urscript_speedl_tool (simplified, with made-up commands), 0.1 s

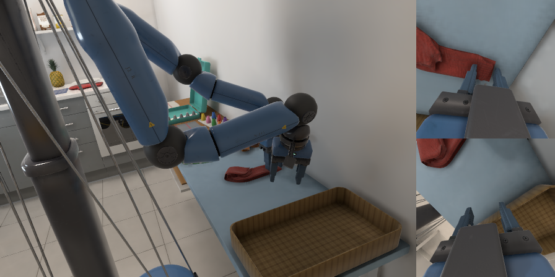R 171 429 659, -9 97 24, 98 13 -16, 60. L 190 525 895, -1 100 0, 90 1 44, 39. Base. Camera 540, -4 40 92, 99 11 0

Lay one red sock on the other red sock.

right: speedl(in_tool([0.000, 0.000, 0.000, 0.00, 0.00, 0.00]), a=5)
right: rq_move(92)
left: speedl(in_tool([-0.002, -0.008, 0.005, -0.02, -0.03, 0.00]), a=5)
left: rq_move(193)
set_base([0.000, 0.000, 0.00])
